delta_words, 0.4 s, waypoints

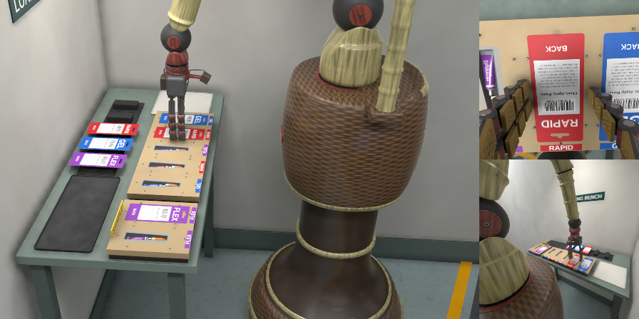R -154 820 1428, 0 100 0, 4 -1 100, 72. Camera 871, 2 54 84, 100 -3 0

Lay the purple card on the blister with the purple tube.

R left 16 up 19 near 11 tipaway 0 open 3
